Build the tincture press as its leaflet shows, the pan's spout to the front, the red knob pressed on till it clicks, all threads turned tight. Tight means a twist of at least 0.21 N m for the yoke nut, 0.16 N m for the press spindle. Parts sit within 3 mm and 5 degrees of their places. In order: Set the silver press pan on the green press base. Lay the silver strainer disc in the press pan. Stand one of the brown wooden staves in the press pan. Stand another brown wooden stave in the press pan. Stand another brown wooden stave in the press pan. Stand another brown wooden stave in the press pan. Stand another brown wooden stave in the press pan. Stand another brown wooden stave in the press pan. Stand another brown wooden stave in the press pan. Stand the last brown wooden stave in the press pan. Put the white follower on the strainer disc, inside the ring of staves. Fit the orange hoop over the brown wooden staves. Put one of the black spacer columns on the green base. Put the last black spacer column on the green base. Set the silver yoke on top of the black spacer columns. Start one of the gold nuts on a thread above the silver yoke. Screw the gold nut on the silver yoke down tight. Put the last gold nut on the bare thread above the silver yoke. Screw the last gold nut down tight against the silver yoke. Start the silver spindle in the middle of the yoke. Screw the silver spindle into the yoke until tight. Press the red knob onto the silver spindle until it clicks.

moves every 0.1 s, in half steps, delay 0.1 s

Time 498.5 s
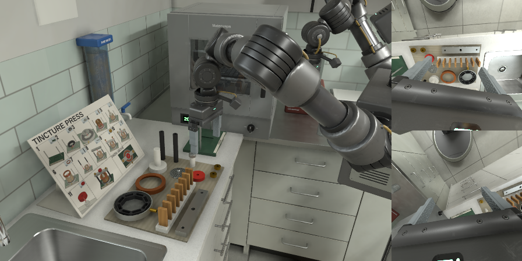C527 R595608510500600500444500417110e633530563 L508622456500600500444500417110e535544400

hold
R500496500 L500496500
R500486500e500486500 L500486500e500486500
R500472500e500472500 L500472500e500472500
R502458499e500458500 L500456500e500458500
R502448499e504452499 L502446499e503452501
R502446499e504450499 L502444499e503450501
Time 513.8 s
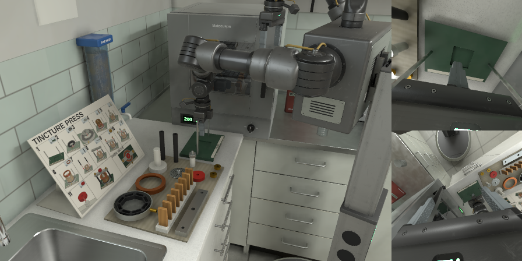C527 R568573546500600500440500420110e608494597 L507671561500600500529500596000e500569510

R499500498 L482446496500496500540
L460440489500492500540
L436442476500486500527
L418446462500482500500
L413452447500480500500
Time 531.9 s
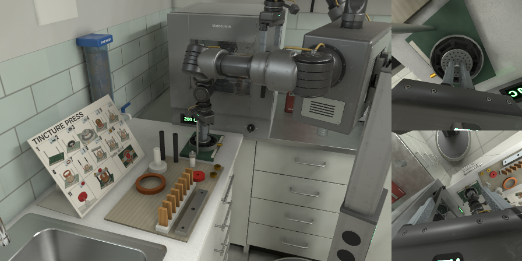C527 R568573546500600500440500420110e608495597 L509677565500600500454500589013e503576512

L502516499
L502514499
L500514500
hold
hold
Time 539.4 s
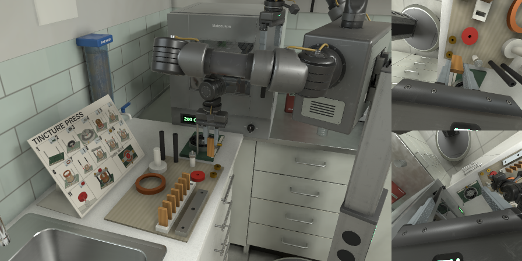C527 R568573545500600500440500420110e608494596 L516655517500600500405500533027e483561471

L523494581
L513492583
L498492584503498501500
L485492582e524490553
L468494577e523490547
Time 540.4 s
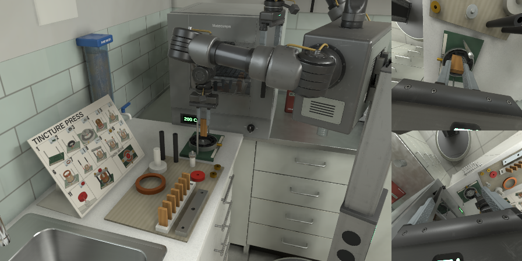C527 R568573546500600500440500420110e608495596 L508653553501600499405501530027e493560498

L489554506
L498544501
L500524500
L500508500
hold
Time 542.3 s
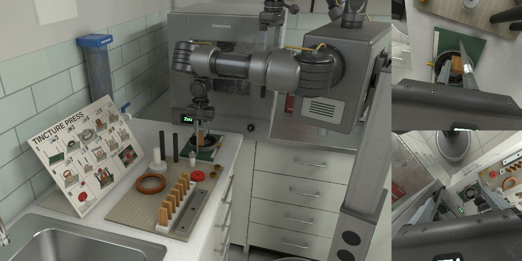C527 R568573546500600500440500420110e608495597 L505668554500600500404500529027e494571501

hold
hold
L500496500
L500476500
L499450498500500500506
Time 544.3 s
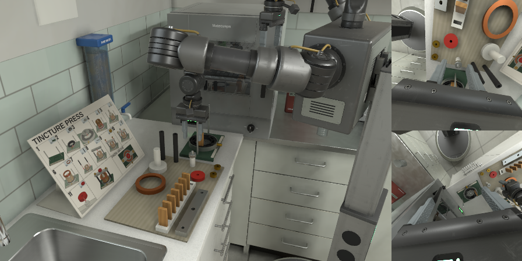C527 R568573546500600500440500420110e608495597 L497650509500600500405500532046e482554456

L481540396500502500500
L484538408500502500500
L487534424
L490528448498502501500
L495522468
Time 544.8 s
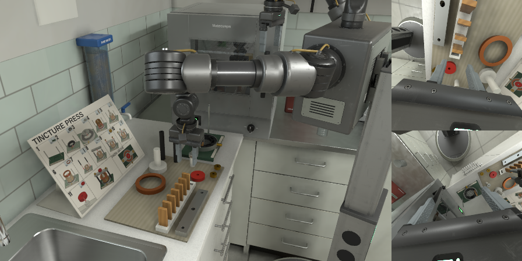C527 R568573545500600500440500420110e608495597 L493659485500600501406500534046e483562432

L497512486
L499504496
hold
hold
hold
L503522501
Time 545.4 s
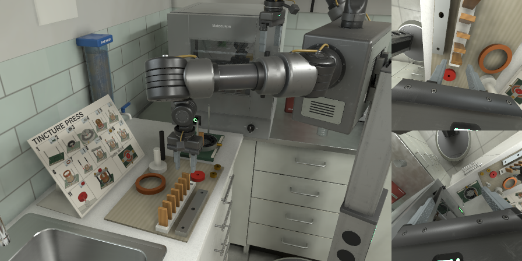C527 R568573546500600500440500420110e608495597 L492662481500600500406500534046e484564429

L503544501
L503552501
L498542501
L500524500
L500510500
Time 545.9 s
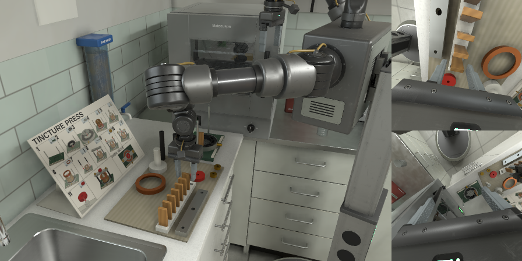C527 R568573546500600500440500420110e608495597 L492672481500600500406500534046e484569431

hold
hold
L500498500500500500460
L500500500500500500460
L500500500500500500460
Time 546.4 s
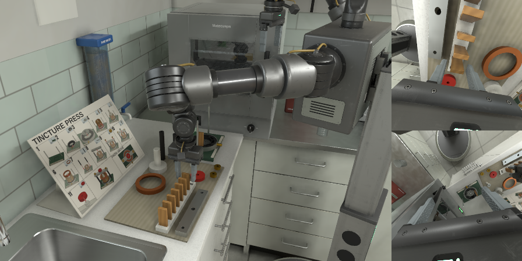C527 R568573546500600500440500420110e608495597 L492672481500600500406500534046e484570431

L502500499500500500460
L500498500500500500471e498492501
hold
hold
L501500502
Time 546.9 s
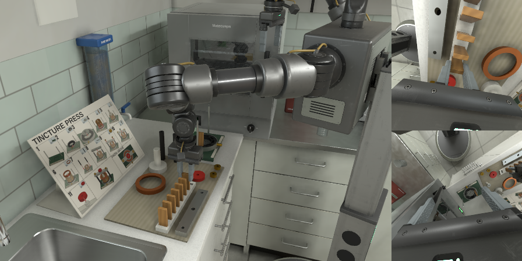C527 R568573546500600500440500420110e608495597 L492672481500600500406500534027e483569431

hold
hold
hold
L502474499
L503450503500502500500
L505440515500508500500
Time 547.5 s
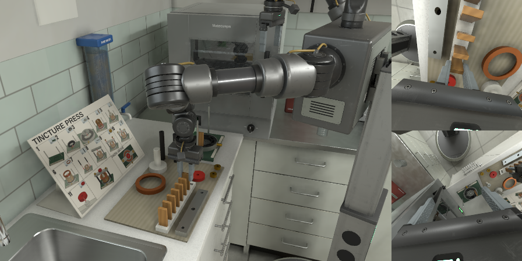C527 R568573546500600500440500420110e608495597 L492671481500600500406500534027e483568431

L510450528500516500500
L517460547500524500500
L521470563499532498500
L524478572499538498500e491478580
L525480576500542500500e493476587
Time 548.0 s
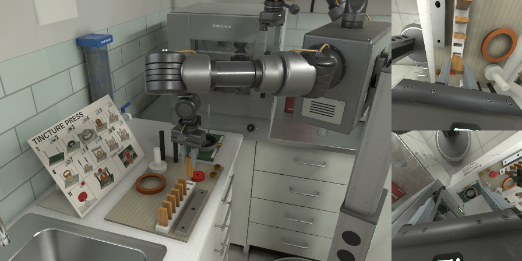C527 R568573545500600500440500420110e608495597 L495659489500600500412500548027e482562437

L527480575500542500500
L529478579500542500500
L528480577500542500500
L525482576500542500500
L525488576502542499500
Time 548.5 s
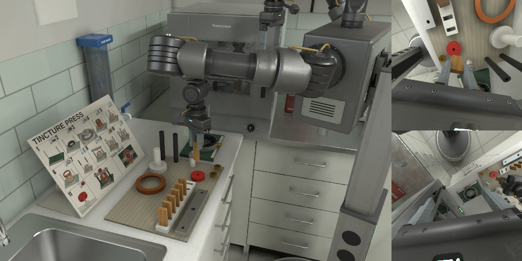C527 R568573546500600500440500420110e608494597 L501654508500600500435500576027e482557459

L525494576502542499500
L526498578501542502500
L526500578501540502500e522494584
L527504575500540500500e525494580
L527504575500542500500
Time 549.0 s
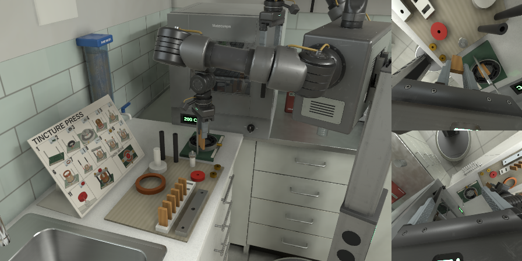C527 R568573546500600500440500420110e608495596 L508653529500600500469500595027e487555482

L526504578502542499500
L526504578502542499500
L525506576502542499500
L527506573500542500500
L525508570501538502500
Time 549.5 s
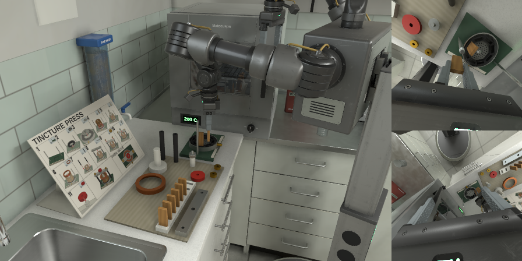C527 R568573546500600500440500420110e608495596 L514654546501600500501500600027e493556497

L523510564501534502500
L518520551503526501500
L513530536502520499500
L504538518500510500500
L500538506500504500500
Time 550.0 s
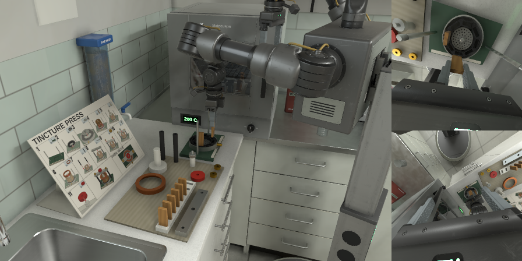C527 R568573546500600500440500420110e608495596 L519658560500600500528500596027e501559510

L501524502
hold
hold
hold
hold
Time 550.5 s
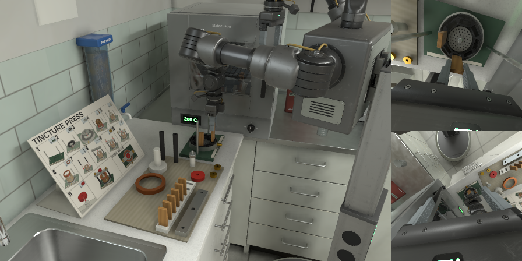C527 R568573546500600500440500420110e608495597 L519663561500600500530500596027e502563511

L500510500e504498505
L500518500500502500500e507506508
L500522500
L500520500
hold
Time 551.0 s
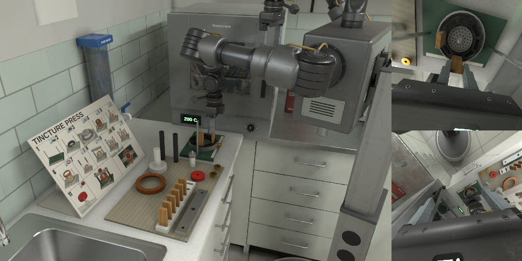C527 R568573546500600500440500420110e608494597 L520666561500600500530500595027e502564512

hold
L498514501
hold
hold
L500508500
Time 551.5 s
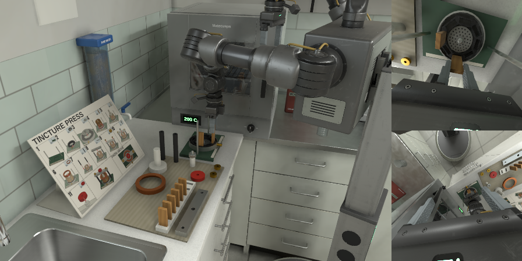C527 R569573545500600500440500420110e607494597 L520666561500600500530500595027e502564512

L498504501
L496502501
hold
L496502499
L499502496
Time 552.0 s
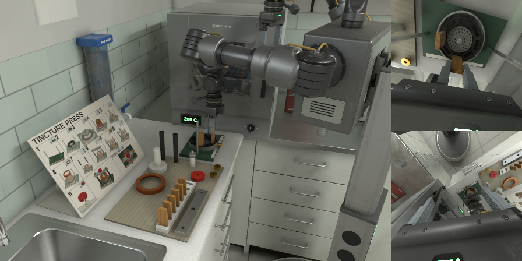C527 R568573546500600500440500420110e608494597 L519666562500600500530500595027e502564512

hold
L501500496
L503500497
L505500496
L506500498
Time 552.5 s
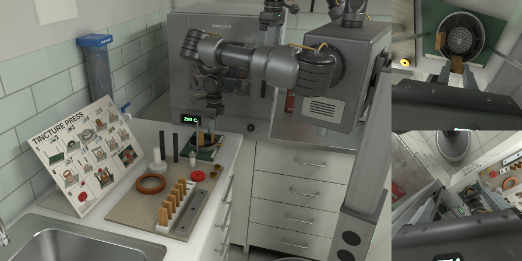C527 R568573546500600500440500420110e608494597 L519666561500600501530499595027e502564512

L504500501
hold
L503500503
L501500504
L499500503
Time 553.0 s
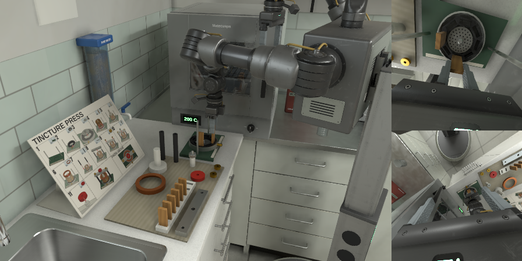C527 R568573546500600500440500420110e608494597 L520666561499600500530500595027e502564512

L496500501
L496502499
L497506499
L501508497
L501506497
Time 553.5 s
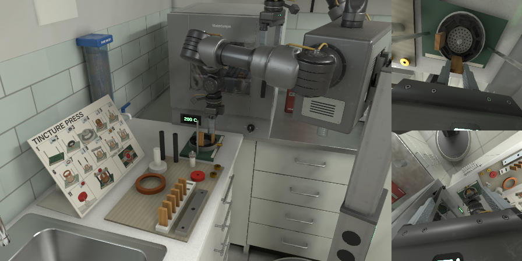C527 R568573546500600500440500420110e608494597 L519667562501600500530500595027e502565512

hold
hold
hold
L500508500
L502516499500500500513
L502514499
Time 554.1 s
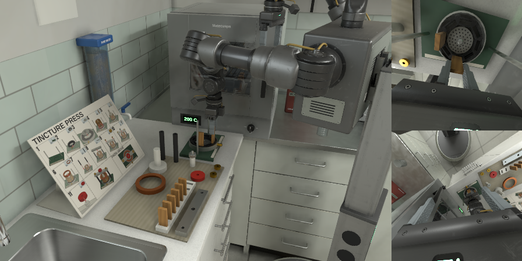C527 R568573546500600500440500420110e608494597 L519668561500600500530500595027e502565512

hold
hold
L500496500
L500476500
L499452498500500500482
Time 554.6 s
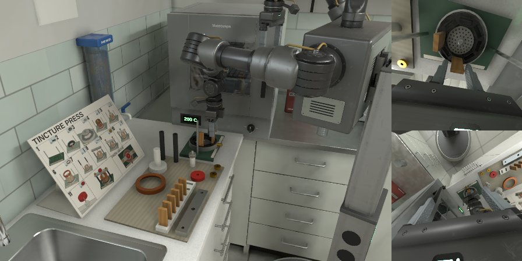C527 R568573546500600500440500420110e608494597 L520670561500600500530500595040e502567513

L498432494
L496432484
L489448464
L479470442
L473488427e463482439
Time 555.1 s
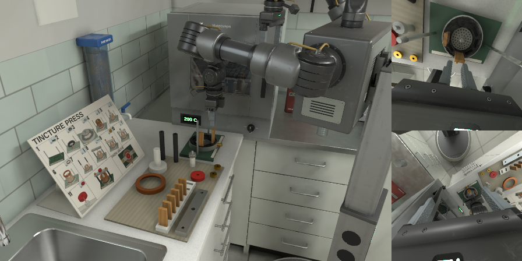C527 R568573546500600500440500420110e608494597 L519656558500600501530499595022e499557508

L471496419e464486435
L473500418e465490432
L473502420498502501500e467492431
L473502420e467494427
L473502418e471498425
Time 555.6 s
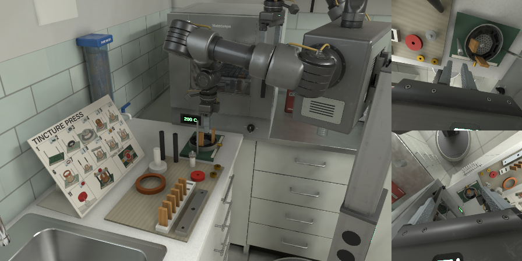C527 R568573546500600500440500420110e608494597 L512655539500600501531500595022e490554491

L473502418499502498500e474496422
L471504419
L471504419
L473504418
L473502420
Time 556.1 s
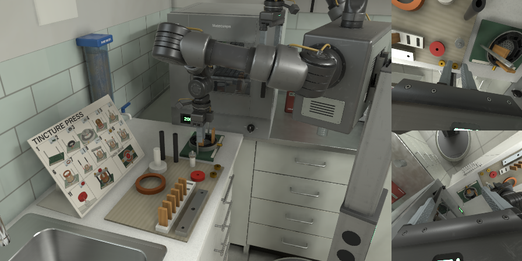C527 R568573546500600500440500420110e608494597 L505656519500600500532500595022e484553472

L473502420
L474502422500502500500
L473504418e498518405
L473504418e501520404
L473504418
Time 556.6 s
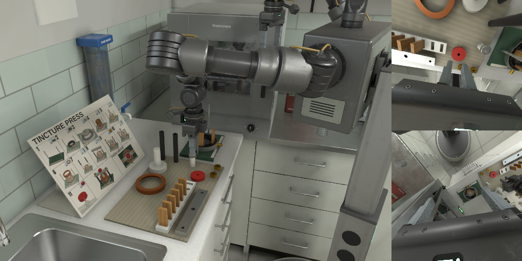C527 R568573546500600500440500420110e608495597 L498656500500600500533499594022e482555450

L473502418498502501500
L473504420
L475508426e517520413
L475516432e519530423
L482526451
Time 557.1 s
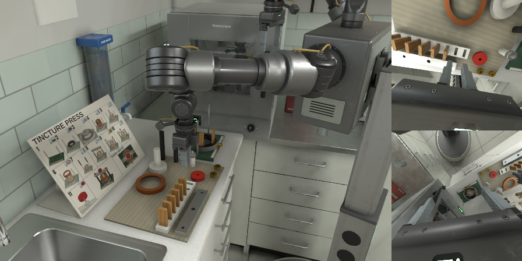C527 R568573546500600500440500420110e608494597 L491657480500600500534500594022e485559428

L490530474
L497522492
hold
L501500502
hold
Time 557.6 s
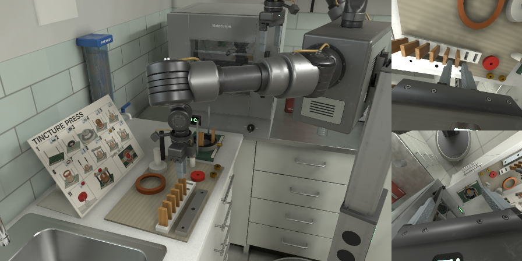C527 R568573546500600500440500420110e608494597 L489663473501600500534500594022e486563421

hold
L502522499
L503544501
L503552501
L501542502
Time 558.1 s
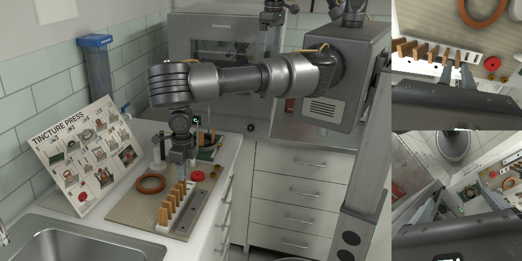C527 R568573545500600500440500420110e608494597 L489666473500600500534500594022e486566422

L500524500
hold
hold
L500498500501500502478
hold
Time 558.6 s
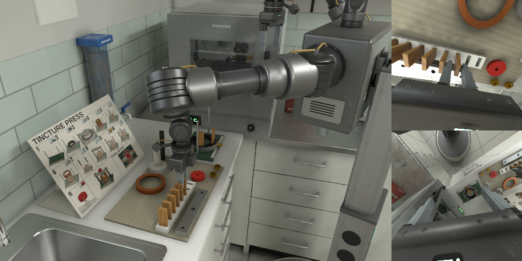C527 R568573545500600500440500420110e608494597 L489672473500600500534500594022e486569423

L501500502
hold
hold
hold
L500476500
L501452502500502500500
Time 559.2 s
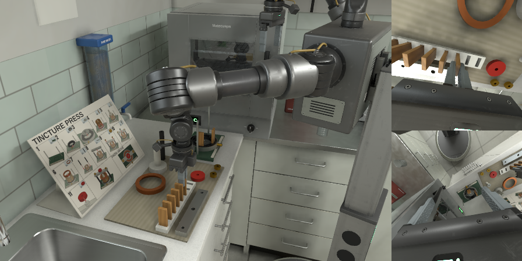C527 R568573546500600500440500420110e608494597 L489672474500600500534500594008e486569423

L495434510500506500500
L493432522499512498500e498460513
L486438543499520498500e491456535
L484450561500528500500
L485456576500534500500
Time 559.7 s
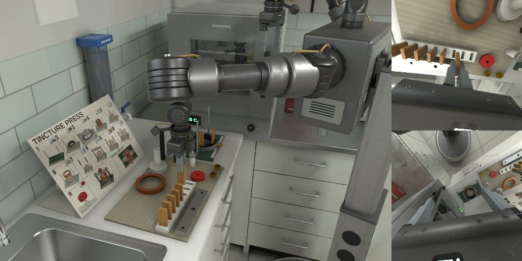C527 R568573545500600500440500420110e608495596 L488658478500600500541500591008e486561424

L490456584500538500500
L494452589500540500500
L500452587500540500500
L504452586500540500500
L507454589500540500500
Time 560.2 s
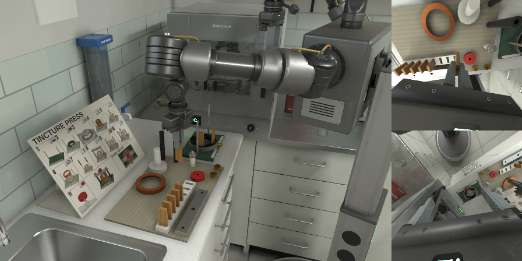C527 R568573546500600500440500420110e608495596 L486647498500600500567500574008e483553442

L507454589501540502500e507460585
L510454588500540500500
L512458585500540500500
L514468584500538500500
L513482583500538500500
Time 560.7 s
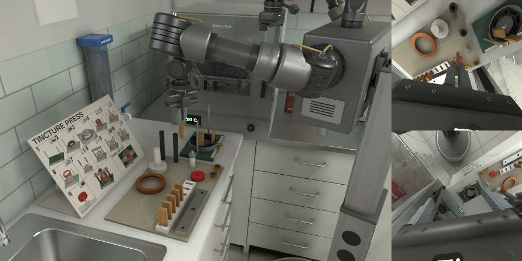C527 R568573546500600500440500420110e608494597 L488636519500600500588500547008e485544463

L514496584502540499500
L516510586502540499500
L518520585501538502500
L518528585501538502500
L519536587501540502500
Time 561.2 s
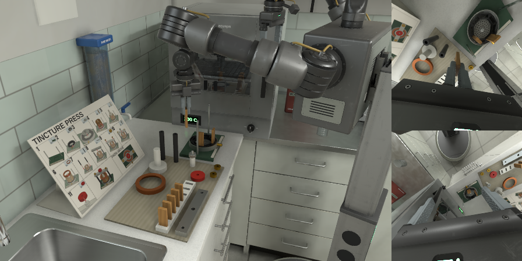C527 R568573546500600500440500420110e608494597 L491635540500600500599500515008e489544483

L521548586502540499500
L522560584502540499500
L519566576500536500500
L516566569501532502500
L511566549501524502500
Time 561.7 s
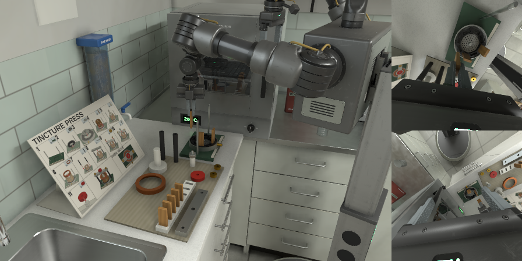C527 R568573546500600500440500420110e608494597 L496648561501600499598499482008e498552505

L506566530503514501500
L502556512
L501542502
L499522498
hold
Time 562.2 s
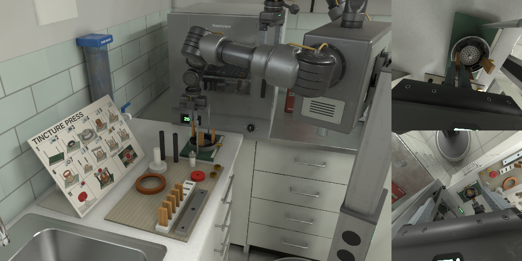C527 R568573546500600500440500420110e608494597 L498662568500600500596500470008e503563513

hold
hold
hold
L503508501
L503516503
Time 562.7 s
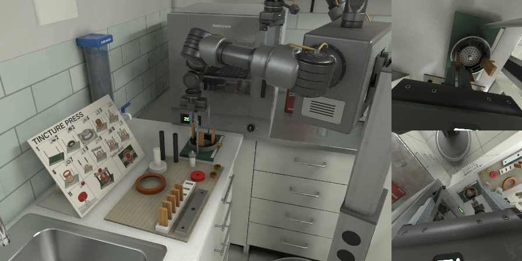C527 R568573546500600500440500420110e608494597 L498663568500600500596500471008e503564513

L503522501
L503520501
L502514499
hold
hold
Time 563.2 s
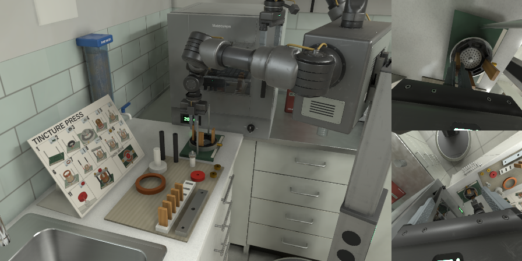C527 R568573546500600500440500420110e608494597 L498667568500600500596500471008e504567514

hold
L500508500
L500516500500500500512
hold
L500506500
hold
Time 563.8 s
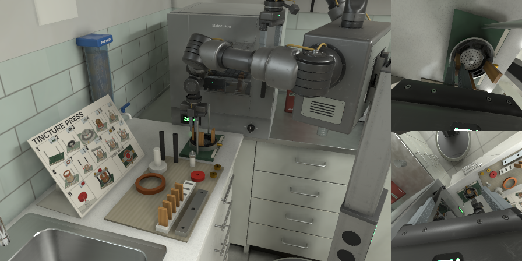C527 R568573546500600500440500420110e608494597 L498670568500600500596500470020e504569515

L502496499
L502474499
L497450499500500500526e498458494
L488432491
L477430478
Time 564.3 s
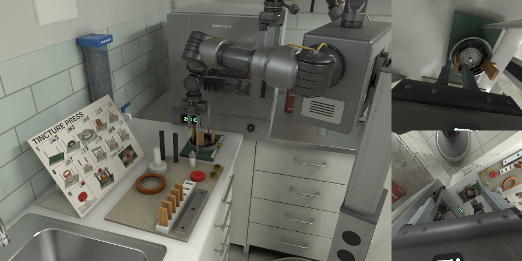C527 R568573546500600500440500420110e608495597 L498665568500600500596500471034e504565514

L458442454
L442456427499502498500
L440466405
L449468393
L464472388498502501500
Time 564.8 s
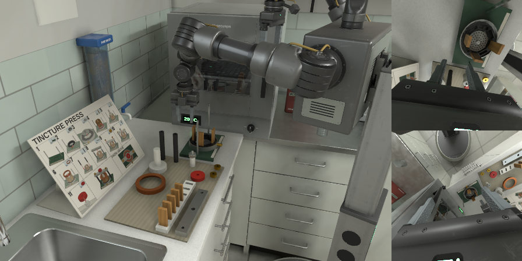C527 R568573546500600500440500420110e608495596 L488652555500600500595500470046e495553500

L473476384
L483486383
L488496379
L495506381499502498500
L499516379e478514380
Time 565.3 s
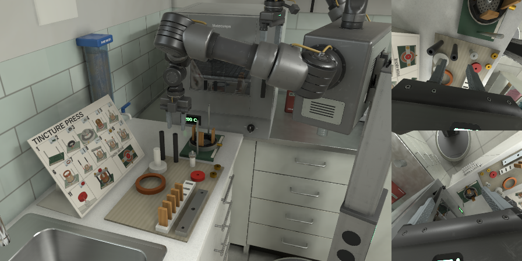C527 R568573546500600500440500420110e608495597 L481647527499600500595501469046e486547473

L501522380500502500500
L506526381e491530380
L512526381e499538379
L515526382
L515524382499502498500
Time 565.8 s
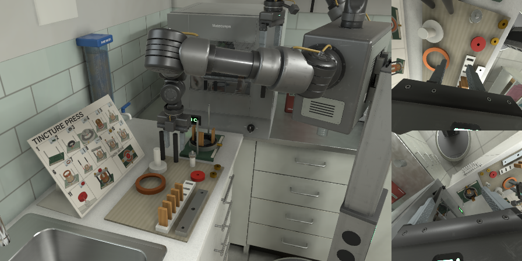C527 R568573546500600500440500420110e608495597 L482652497500600500595501467046e483553444

L515526384e524538383
L515526395
L514528410
L510526441498502501500
L509526465
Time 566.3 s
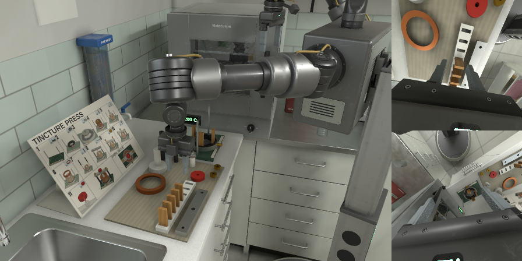C527 R568573545500600500440500420110e608495597 L485659471500600501594500467046e488561417

L502516487
L501508496
hold
hold
hold
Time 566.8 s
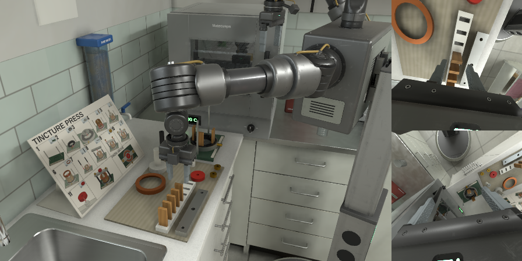C527 R568573546500600500440500420110e608495597 L486663466500600500594500466046e490564413

L501522502
L501542504e495534504
L501552502
L500542500
L500524500
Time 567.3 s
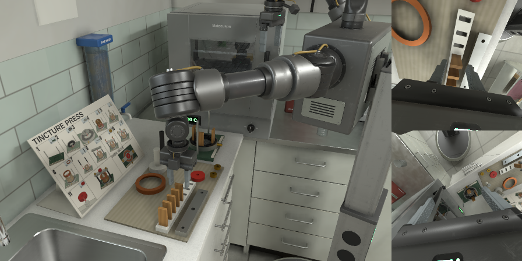C527 R568573546500600500440500420110e608495596 L487669466500600499594499466046e489568414

hold
hold
hold
L500500500500500500460
L498500501500500500460
